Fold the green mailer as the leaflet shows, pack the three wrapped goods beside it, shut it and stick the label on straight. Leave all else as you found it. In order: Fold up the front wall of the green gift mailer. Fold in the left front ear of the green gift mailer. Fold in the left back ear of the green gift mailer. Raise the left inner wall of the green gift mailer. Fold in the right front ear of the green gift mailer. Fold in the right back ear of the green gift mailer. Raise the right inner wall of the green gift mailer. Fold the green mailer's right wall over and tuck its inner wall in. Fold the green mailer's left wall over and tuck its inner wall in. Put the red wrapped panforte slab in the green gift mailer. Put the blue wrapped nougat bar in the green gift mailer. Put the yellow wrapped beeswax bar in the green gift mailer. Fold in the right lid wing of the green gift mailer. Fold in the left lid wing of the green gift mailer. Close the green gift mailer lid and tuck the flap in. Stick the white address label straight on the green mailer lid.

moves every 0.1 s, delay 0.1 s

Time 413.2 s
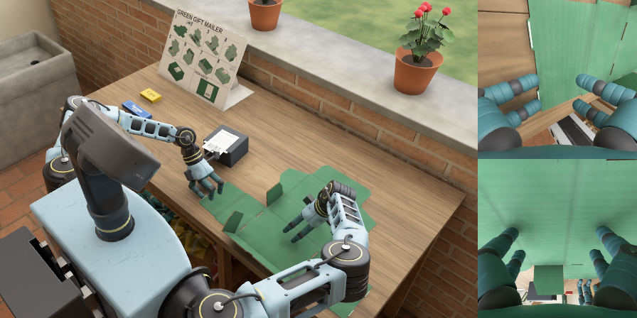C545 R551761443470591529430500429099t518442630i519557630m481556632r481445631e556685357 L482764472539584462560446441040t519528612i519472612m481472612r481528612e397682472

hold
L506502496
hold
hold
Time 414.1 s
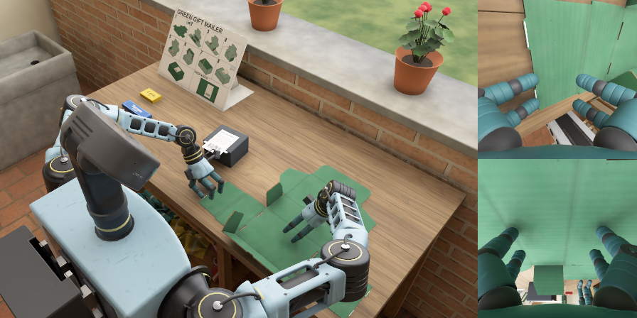C545 R551761443470591529430500428099t518442630i519557630m481556632r481445631e556685357 L482760471539584462560446441041t519528612i519471613m481469615r481528612e396681472

L512476491m500504497
L515474488
L519474484m500505496
L524475480m500505496
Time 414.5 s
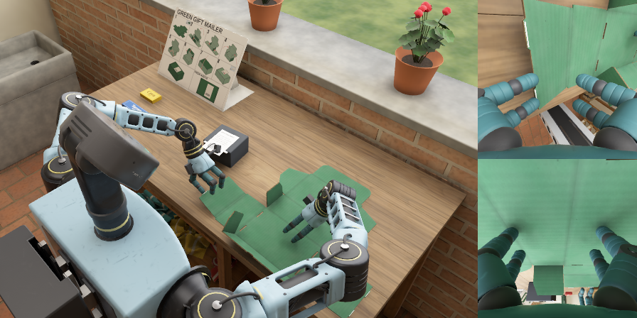C545 R551761443470591529430500428099t518442630i519557630m481556632r481445631e556685357 L484753469538585463560447441041t519528612i519471613m481471613r481528612e395679472

L527477477
L523481481
L514483489m500498503e505492502
L503484500m500497504
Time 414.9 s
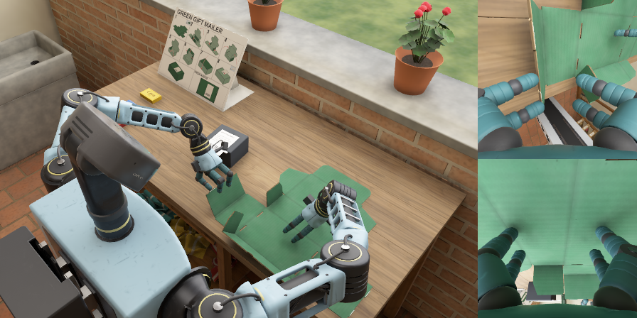C545 R551761443469591529430500428099t518442630i519557630m481556632r481445631e556685357 L490745463539584462560446441041t519528612i519471613m481475609r481528612e398676472

L492486510m500497503
L481500521i500501499m500497503
L473518528m500496503
L471540530m500498501
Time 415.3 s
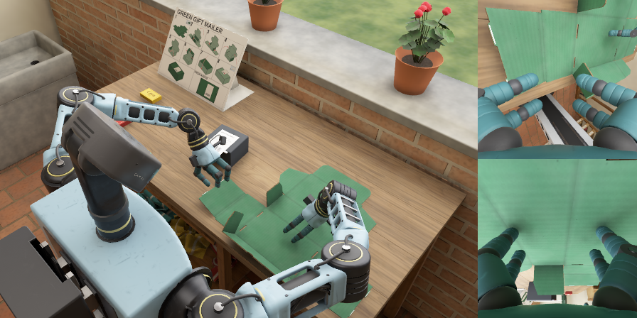C545 R551761443469591530430500428099t518442630i519557630m481556632r481445631e556685357 L486744468539584462560445441040t519528612i519472613m481472613r481528612e393676472

L474553527
L484550517m500500499
L495539506
L506524496
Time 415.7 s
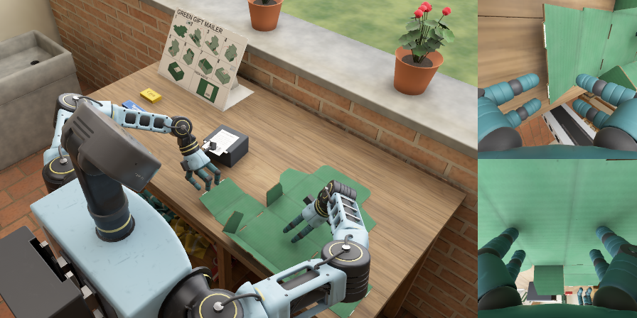C545 R551761443470591529430500428099t518442630i519557630m481556632r481445631e556685357 L479760474539583461559445441040t519528612i519472612m481472612r481528612e393681471

L513514489
L516506486
L517499484t500499500i500501500m500501500r500499500
L519489482r500499500e510492503
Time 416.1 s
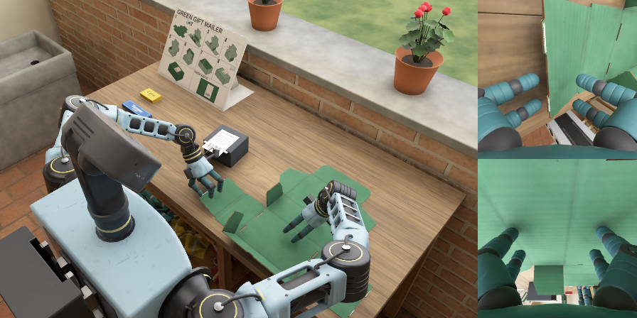C545 R551761443470591529430500428099t518442630i519557630m481556632r481445631e556685357 L483761471539584462560445441040t519528612i519472612m481472612r481528612e396682472

L522481480
L523480479t500497499i500505498m500505498r500495498
L520485482t500493496i500511495m500510495r500490495
L512493489t500490495i500516492m500516492r500485492
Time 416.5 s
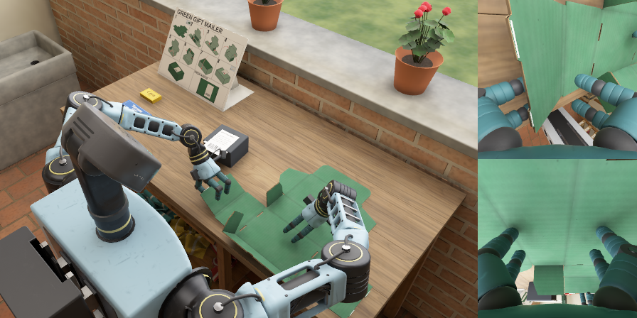C545 R551761443470591529430500428099t518442630i519557630m481556632r481445631e556685357 L490756464539584462560446441028t519523610i519478610m481478610r481521609e399679473

L505500496t500491495i500514492m500514492r500487492
L500505502t500503500i500495500m500495500r500505501
L498507504t500504502i500491504m500490504r500508504
L497508505t500504502i500489505m500488505
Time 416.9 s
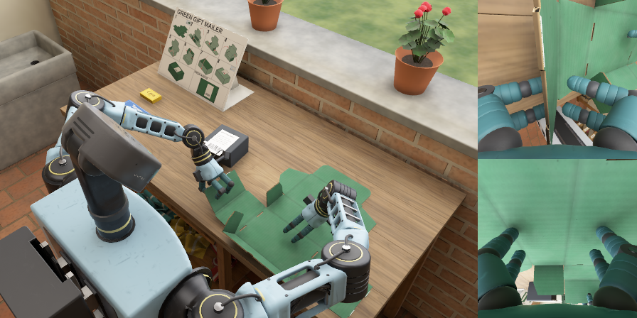C545 R551761443470591529430500428099t518442630i519557630m481556632r481445631e556685357 L490757464539584462560445441027t519522609i519479609m481479608r481520608e400679473

L497508505i500493503m500496502
L498506504m500501500
Li500499500
Li500503499
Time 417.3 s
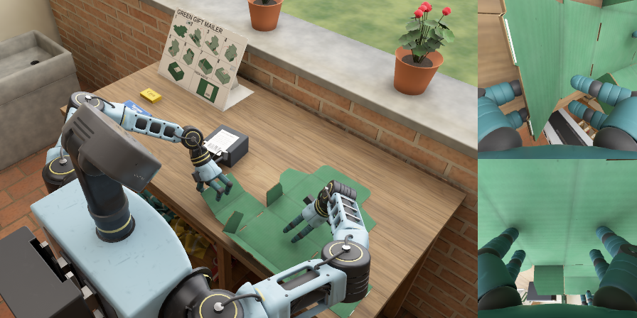C545 R551761443470591529430500428099t518442630i519557630m481556632r481445631e556685357 L489758465539584462559445441032t519522609i519474610m481477610r481522609e399680473

Lt500495500m500506500r500495500
hold
Lt500495500i500506499m500500499r500495500
Lt500495500m500498499r500495500
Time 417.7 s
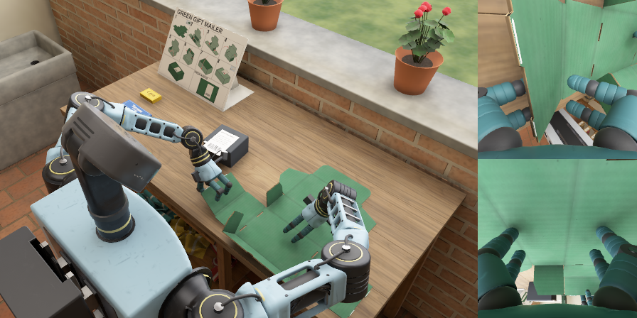C545 R551761443470591529430500428099t518442630i519557630m481556632r481445631e556685357 L489758465539584462559445441023t519517609i519478609m481481610r481517609e399680473

Lt500495500i500505500r500495500
Lt500495500i500500499m500499500r500495500
Lt500495500i500499500r500495500
Lt500495500r500495500
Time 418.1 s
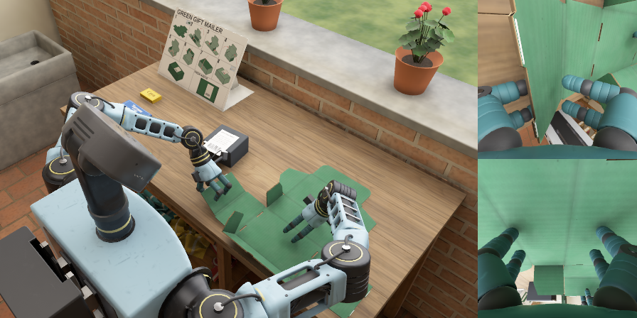C545 R551761443470591529430500428099t518442630i519557630m481556632r481445631e556685357 L489758465539584462560445441015t519511609i519480609m481479609r481512609e399680473

Lt500495500r500495500
Lt500495500r500495500
Lr500495500
Lt500499498i500505497m500505498r500497497
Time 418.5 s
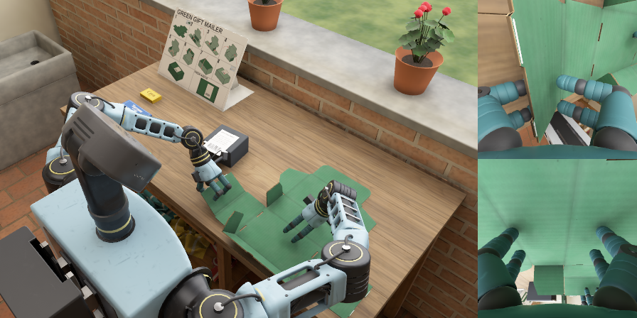C545 R551761443470591529430500428099t518442630i519557630m481556632r481445631e556685357 L489758465539584462560445441009t519505609i519480609m481479609r481506609e399680473

Lt500496495i500511493m500511494r500493493
Lt500493492i500517488m500516489r500489488
Lm500514490r500490490
Lt500496497i500511493m500509494r500491493
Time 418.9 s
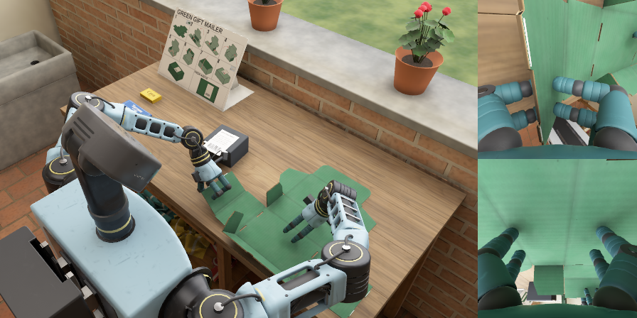C545 R551761443469591530430500428099t518442630i519557630m481556632r481445631e556685357 L489758465539584462560445441000t519502605i519487605m481487605r481502605e400680473

Li500509494
Lm500507495
Li500509493r500491492
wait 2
L503485498503500503500
L507470494506500506500
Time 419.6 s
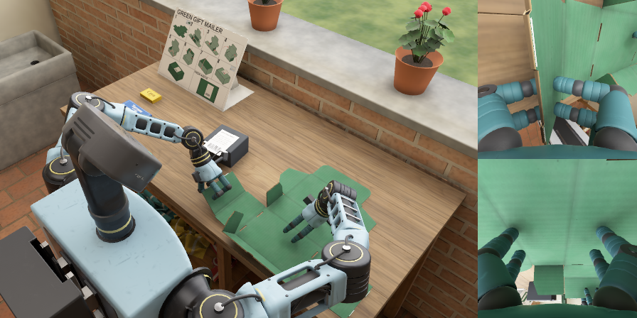C545 R551761443469591530430500428099t518442630i519557630m481556632r481445631e556685357 L489758465539584462560445441000t519502605i519488606m481488605r481502605e400680473

L513459489509500509500
L518458484511500511500
L524460478515501515500m500507495
L529463473518501518500
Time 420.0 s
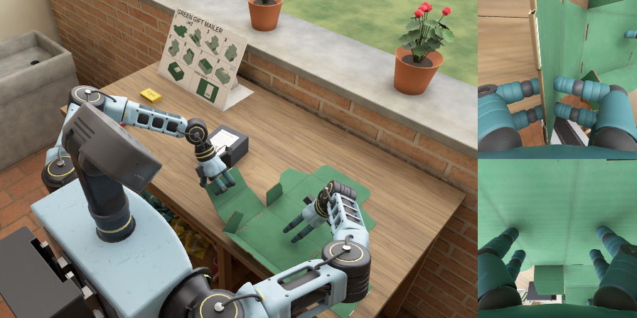C545 R551761443470591530430500428099t517443630i519557630m481556632r481445631e556685357 L493747461532590469564456437000t519502605i519488605m481488605r481502605e405672474

L533468468521500521500e569460493
L536474466522500521500t500496496r500491491e580461484
L537482464521500520500
L535486466519500518500
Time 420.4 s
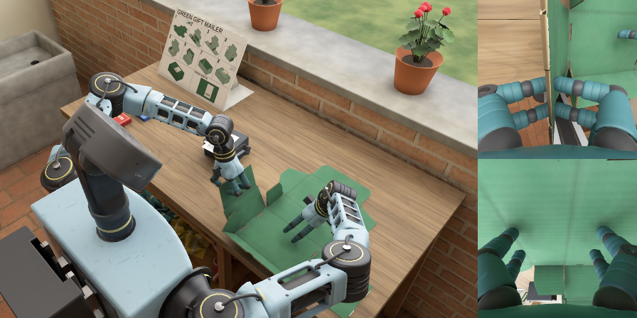C545 R552761443470591530430500429099t517443630i519558630m481556632r481445631e556685357 L502739452511599489571485431000t519502605i519488605m481488605r481502605e428661470

L527491473514500513500m500506496
L515494485507500506500
L492497508496501495500
L471500529486501485500r500491490
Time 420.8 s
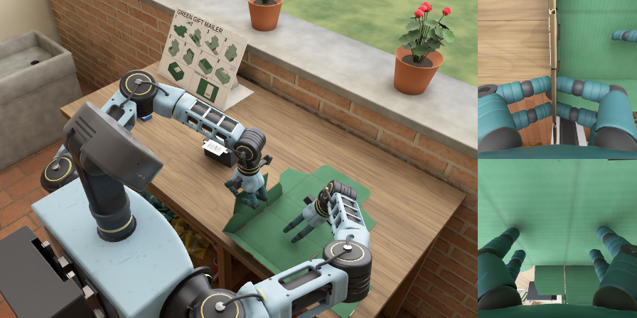C545 R552761443469591530430500428099t517443631i519558630m481556632r481445631e556685357 L510737444497600503572504431000t519502606i519488605m481488605r481502606e441659465

L458508543480501479500
L456517544479500478500t500497497i500507495m500505497r500493493
L467517533484500483500t500499499i500502498m500502499r500497498
L480512520490500490500t500501500i500499500m500499500r500501500
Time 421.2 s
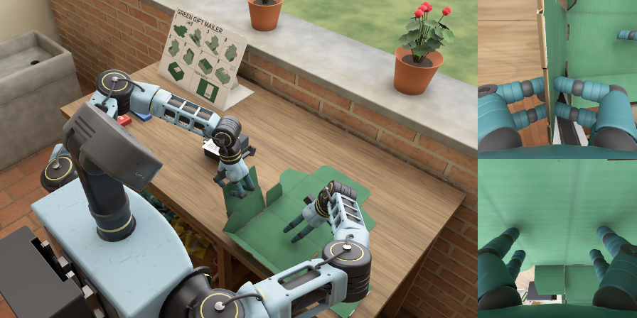C545 R551761443470591530430500429099t517443630i519558630m481556632r481445631e556685356 L498741456519596481569473433000t519502606i519488606m481488606r481502606e414667473

L489506511495500495500t500503500i500497499m500497499r500503500
L494504506t500500499i500500499m500500499r500500499
L497504504498500498500t500502500i500499499m500499499r500502499
L498504503t500507500i500495500m500495500r500508500
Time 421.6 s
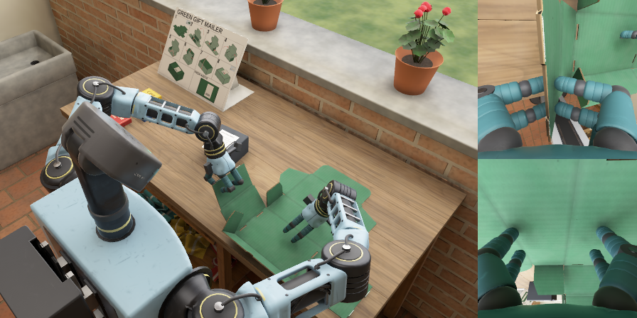C545 R551761443470591530430500429099t517442630i519557630m481556632r481445631e556685357 L495742459524594477567467434003t519504606i519486606m481486606r481504606e409669474

L498504503498500498500t500511502i500492502m500492502r500511502
L498502504t500510503r500510503
L495493507498500499500t500508502i500496502m500496502r500508502
L492481510t500506502i500500502m500499502r500506502e487492498
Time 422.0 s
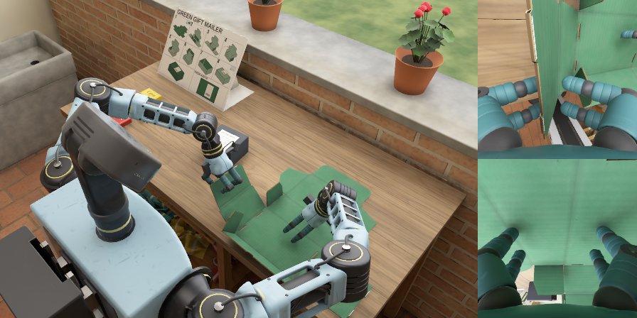C545 R551761443470591530430500429099t517442630i519557630m481556632r481445631e556685357 L494743460526594476567465435020t519515608i519479607m481479607r481514608e406670474

L489472513498500499500i500502502m500502502r500504501
L488469513i500502501m500502501
L491477510
L495487506r500501500
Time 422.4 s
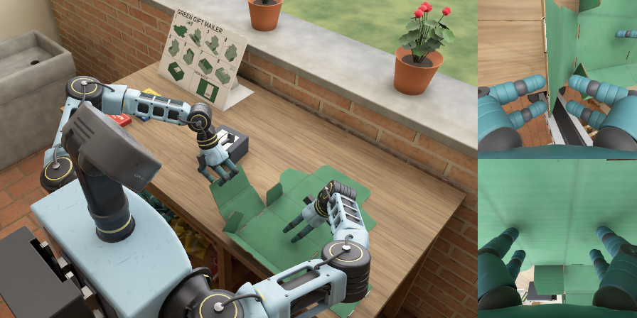C545 R551761443470591530430500429099t518442630i519557630m481556632r481445631e556685357 L490734464527593474566463435023t519520609i519480609m481480609r481519609e401668473

hold
hold
hold
R501493495 L511498497499489503500t500503500i500497500m500497500r500503500
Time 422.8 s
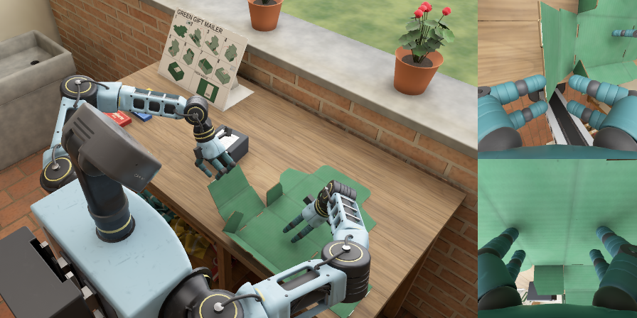C545 R551761443470591530430500429099t518442630i519557630m481556632r481445631e556685357 L489732464527593474566463435023t519520609i519480609m481480609r481520609e400667472

R505473489501497501500t501505501i500494502m500495500r500504500 L522496493498478506500t500505500i500495500m500495500r500505500
R510462477507492497500t501510502i500488502m500489501r500511501 L530494489497468509500
R512459465513486492500t500514501i500479501m500478500r500522500 L532492484497464510500t500504501i500496501m500496501r500504501
R511470454517481488500t500520501i500468499m500468498r500533498 L532492481497462510500r500503501
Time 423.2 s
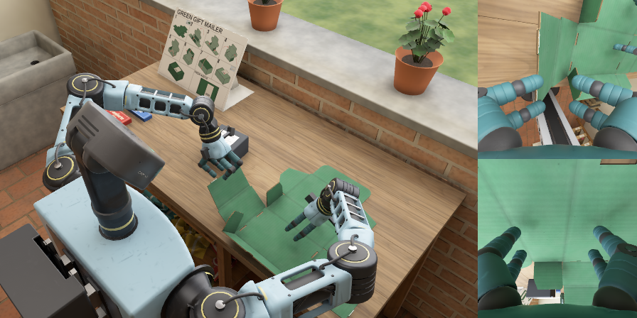C545 R554754441469590531433503426085t518449632i519549632m481549632r481451632e561680348 L496732464526594478581466453032t519524609i519476609m481476609r481524609e407664473

R511482451519478486500t500501499i500499499m500500499r500501499 L533494480497461510500t500503502i500497502m500497502r500503502e544483496
R511491451520477485500t500494499i500512499m500513499r500487499 L536498479496460510500t500502502i500497502m500497502r500503502e549483493
R512495452520477484500t500493498i500515499m500515499r500484499 L538502476496459511500t500504504i500496504m500496504r500504504
R511496452520477484500t500499499m500507499r500492499 L540507470496457511500t500504504i500496504m500495504r500505504
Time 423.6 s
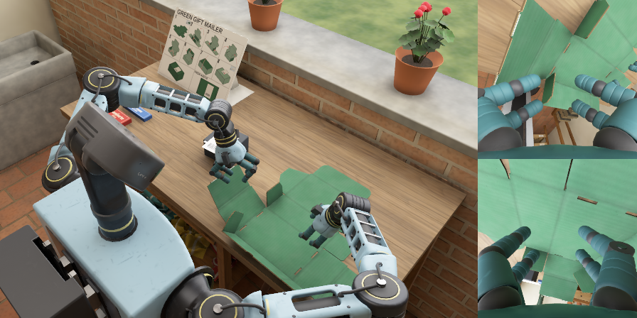C545 R557748426475587543454528416072t518454631i519542632m481542632r481458632e565678327 L506730457523596484597476492039t519527612i519473611m481473611r481527611e421659471

R511495452520477484500t500503498i500499498m500499498r500501498 L542510465496456512500t500506504i500493505m500493505r500507505
R511495451520477484500t500505500i500491500m500492500r500509500 L544513461496455512500t500506504i500494505m500493505r500506505
R511495452520477484500t500503498i500497497m500497496r500504496 L544515459496455512500t500507505i500492507m500492507r500508507
R511496452520477484500t500504500i500495500m500495500r500505500 L540520463497459510500t500506506m500494506
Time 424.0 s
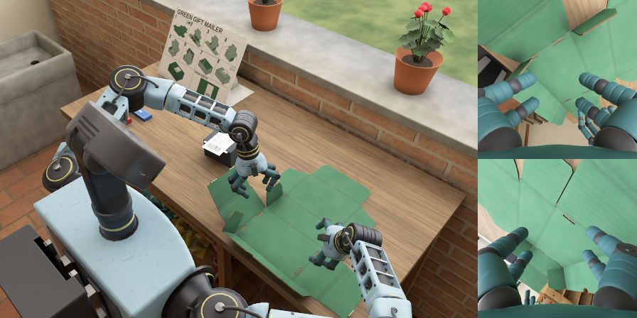C545 R562747410478579557485555418067t518458630i519541630m481541630r481460630e563680306 L521734446515598489589492544055t519536618i519465618m481465618r481535618e441657465

R510497453519478485500t500510499i500487499m500487499r500513499 L533526468497465508500t500504505i500494507m500495507r500505507
R506499454518479486500t500503491i500498490m500498491r500502491 L523534478498476505500t500504507i500496507m500496507r500504507
R499502455516482487500t500502498i500497499m500497499r500502499 L513542487499485503500t500503507i500496508m500496508r500504508
R488507456512486490500t500506499i500490497m500490497r500510497 L505548494t500501507i500497507m500496507r500504507
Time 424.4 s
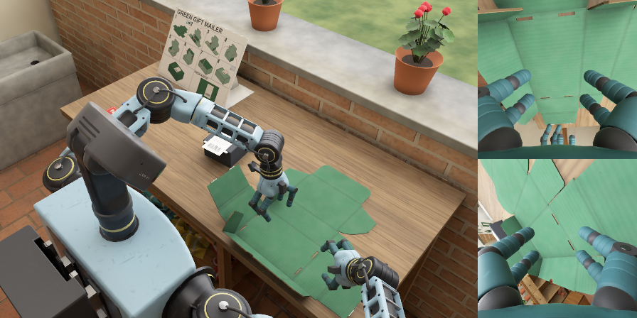C545 R565746397476571566510569429055t518464625i519534626m481534626r481466626e556680290 L530742438510599491573499569066t519541625i519459625m481459625r481541625e454662457

R477511457508490493500t500502493i500499492m500499492r500500492 L500551498t500502504
R466516458505493496500i500502492m500502492r500498492 L498548500500499499500i500499502
R458519461i500505493m500505493r500495493 L498543500t500502501
R455521473t500504494i500499494m500499494r500501494 L498535501
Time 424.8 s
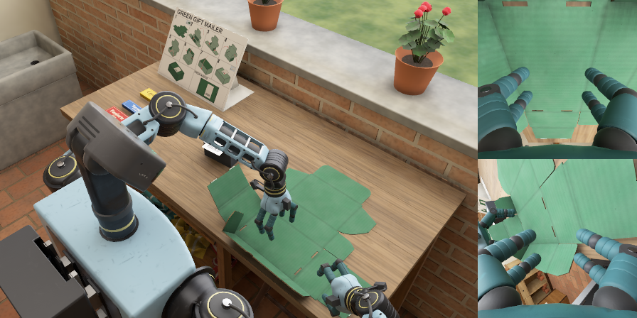C545 R558749383474567570523574437051t518466619i519533620m481533620r481467620e549678279 L531757437509599491570500572071t519544630i519456631m481456631r481544631e458671455

R456520488t500506495i500495494m500495494r500505494 L498528501
R462517508t500504497i500496497m500496497r500504497 L498518500
R470514522t500505499i500493498m500493498r500507498
R481510523t500500499i500500499m500500499r500501500 Lt500499501
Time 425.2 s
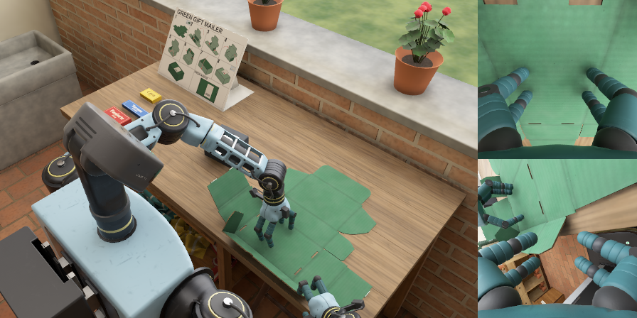C545 R544756380473566570524575438042t519471614i519529615m481529614r481471614e549679279 L531762437509599492570500572073t519545630i519457630m481456631r481544631e459673454

Rt500503498i500495498m500495498r500505498 Lt500498501i500499502
Rt500506496i500491495m500491495r500509496
R500502505t500507497i500489495m500489495r500510496 Lt500498501
Rt500497501i500503500m500503500r500496501 Li500499503
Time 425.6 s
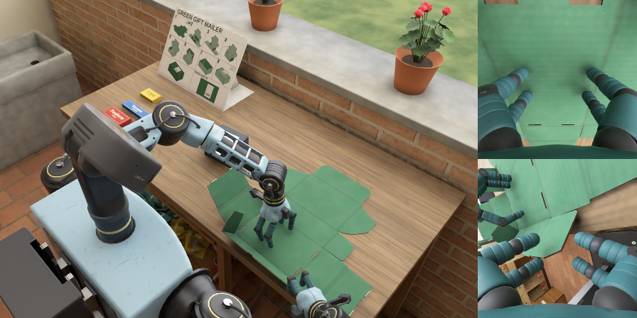C545 R541757384473566570524575438028t519477610i519521611m481521611r481477611e551680281 L531762437509599492570499572073t519545631i519457630m481456631r481544631e460673454

Rr500494502 Lt500497501
Ri500508502r500492503
Rm500504501r500493503
Lt500497501
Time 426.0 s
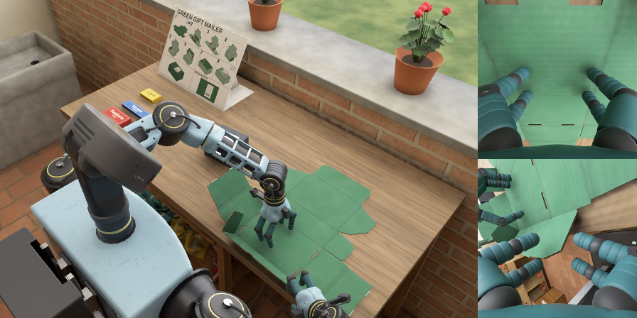C545 R541757384473566570524575438039t519472613i519527612m481527612r481473611e551680282 L531762437508599492570500572073t519545631i519456631m481456631r481544631e460674454

hold
Rr500495502 Lt500496501i500498502
Rr500495502
R505498508499499500500
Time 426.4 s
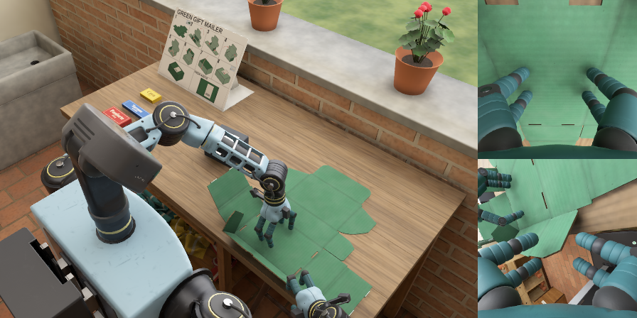C545 R541757384473566570524575438040t519472613i519528612m481528612r481472612e551680282 L531762437508599492570500572073t519545631i519456631m481456631r481544631e460674454

R513490520499496500500 Lt500496501i500498502
R520483533499492500500
R525479542499488499500r500495502e522505534
R523480548499486499500 Lt500495501e500503500
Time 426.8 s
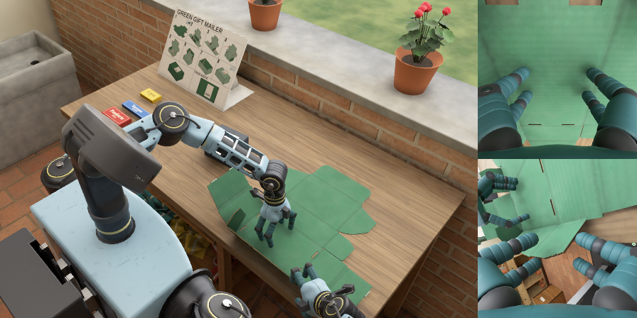C545 R546752392467566567529575440040t519472613i519528612m481528612r481470614e554682287 L531762437508599492570500572073t519544631i519456631m481456631r481544631e460674454

R517482552499482500500r500500499
R505486553500480500500r500502499
R490488550500478500500
R474491543500480500500r500501499
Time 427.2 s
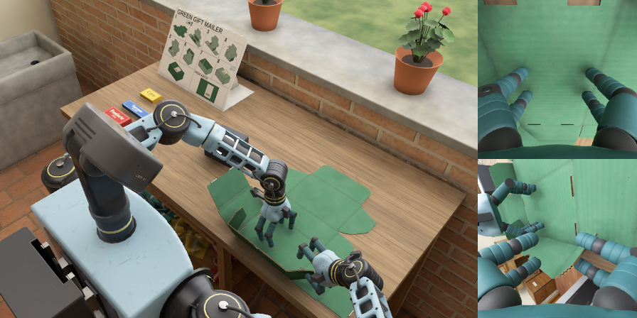C545 R548748406455567559540575446040t519472613i519528612m481528613r481471613e562684304 L531762437508599492570500572072t518544631i519455631m481456631r481544631e460672454

R461493533500484499500
R453499521500490499500
R449505509 Li500500502
R454508501501498500500
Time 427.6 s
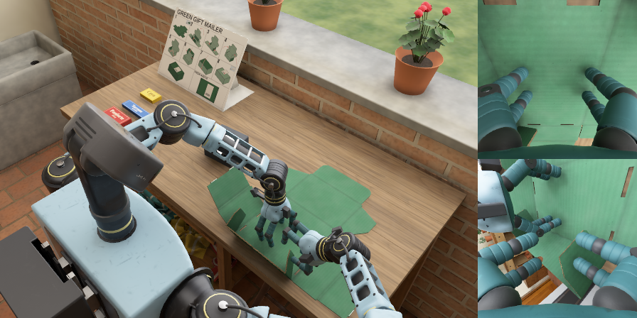C545 R535747414447567552548574453040t519472613i519528612m481528613r481472613e564685314 L531762437508599492570500572072t518543631i519455631m481456631r481544631e460672454

R468507498
R482505498 Lt500498500i500501501
R491503499
R504497499
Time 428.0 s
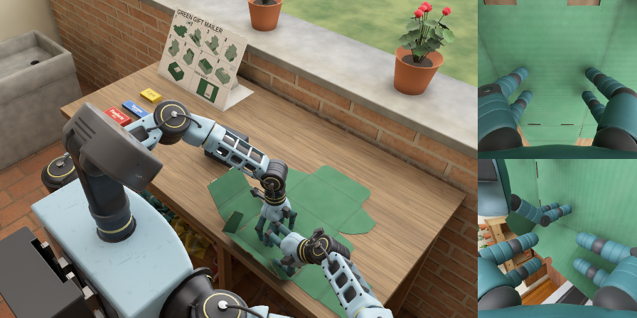C545 R527749413447567552548575454040t519472613i519528612m481528612r481472612e564686314 L531762437508599492570500572073t518544631i519455631m481456631r481544631e460672454

R525487500
R544481495
R555484483
R553494468 Li500501502
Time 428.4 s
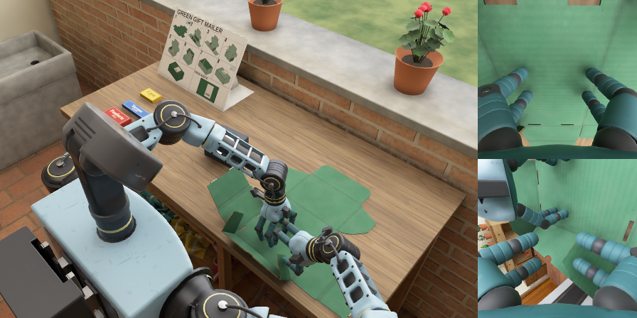C545 R537745411447567552548575454040t519472613i519528612m481528612r481472612e563685310 L531762437508599492570500572073t518544631i519455631m481456631r481544631e460672454

R544508454
R524515447 Lt501498501
R495515446 Li500502501
R469510449
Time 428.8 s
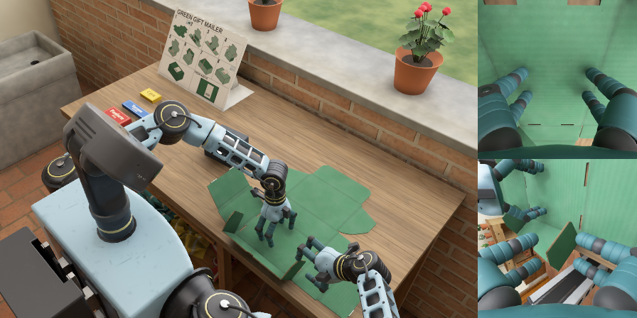C545 R547747396447566553548575454040t519472613i519528612m481528612r481472612e560684298 L531762437508599492570500572073t519544631i519455631m481456631r481544631e460672454

R450505455
R443502471 Li500502502
R441501498 Lt500497501
R449500517e507503513
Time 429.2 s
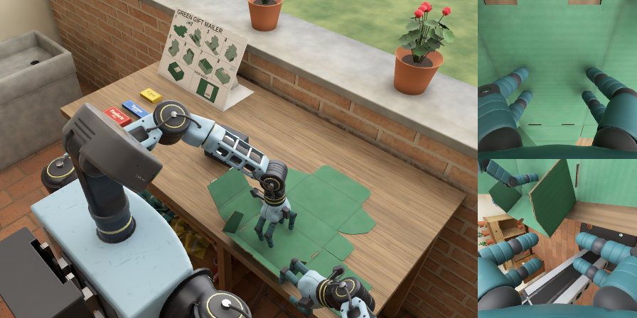C545 R531749385447567553548574454040t519472613i519528612m481528612r481472612e555681287 L531762437508599492570500571073t519545631i519456631m481456631r481544631e460673454

R466500521
Lt500496501
hold
R498500502
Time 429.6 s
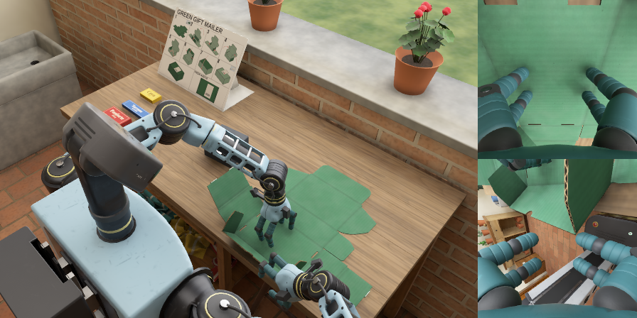C545 R523749390447567552548575454040t519472613i519528612m481528612r481472612e557682291 L531762437508599492570500572073t519544631i519456631m481456631r481544631e460672454

hold
hold
R498501515
R498501527
R505500534
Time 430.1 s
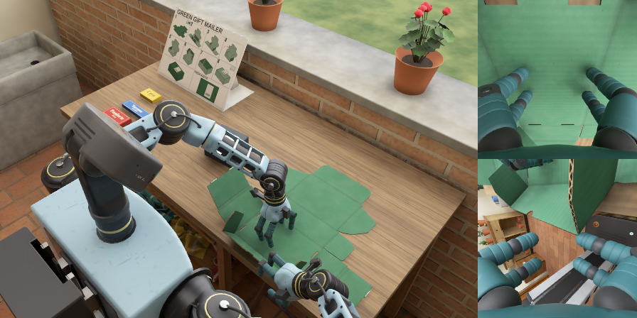C545 R522749393447566552548575454040t519472613i519528612m481528612r481472612e558683294 L531762437508599492570500572073t519544631i519456631m481456631r481544631e460672454

R512500532
R513500522 Lt500496501
R510500510
R512501488
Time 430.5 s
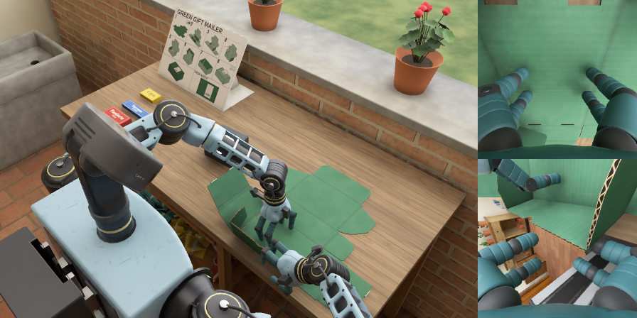C545 R525749400446566552548575454040t519472613i519528612m481528612r481472612e561685301 L531762437508599492570500572073t519544631i519456631m481456631r481544631e460672454

R518501469
R532501460499500499500
R544500465497500498500
R553501489495500496500
